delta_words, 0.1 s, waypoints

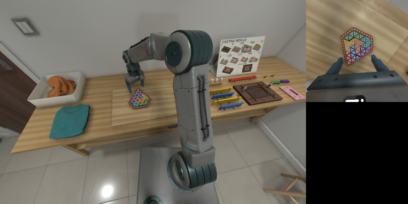R -110 519 522, 0 100 0, -75 0 -67, 88. Camera 651, 0 79 61, 100 0 0

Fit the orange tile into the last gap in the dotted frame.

R right 1 up 37 away 4 tipaway 0 open 22
